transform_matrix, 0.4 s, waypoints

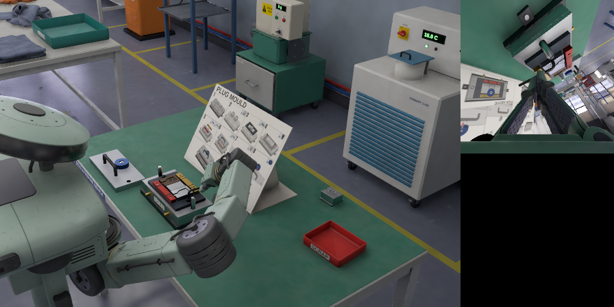R 628 159 119, 2 74 -67, -82 39 41, 0. Base. Camera -38 -960 984, 48 72 -50, 83 -56 0
matrix: -0.566 -0.824 0.016 0.628 -0.545 0.388 0.743 0.159 -0.619 0.412 -0.669 0.119; gripper: 0.000
base: 0.000 0.000 0.000

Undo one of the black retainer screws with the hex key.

matrix: -0.348 -0.937 0.012 0.629 -0.744 0.284 0.604 0.161 -0.570 0.202 -0.797 0.120
